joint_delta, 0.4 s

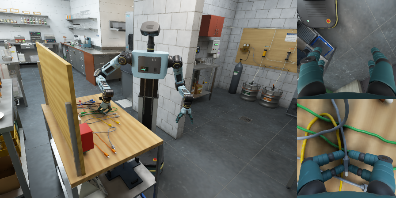R joints -12 56 -21 117 36 -98 -111, 279 -370 856, -18 -28 -94, -83 56 -1, 7, tips 19 -11 109, 19 11 109, -19 11 109, -19 -12 109. L joints -29 14 14 121 18 -95 -94, 271 339 835, 0 0 -100, 0 100 0, 112, tips 19 66 131, 19 -66 131, -19 -66 131, -19 66 131. Torso joints 814. Base. Camera 1507 61 1540, -92 -3 -39, -6 100 5

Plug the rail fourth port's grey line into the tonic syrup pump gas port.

R501499499499500500500516t500492500i500508500m500508499r500491498 Lt500500500r500500500 B500500500
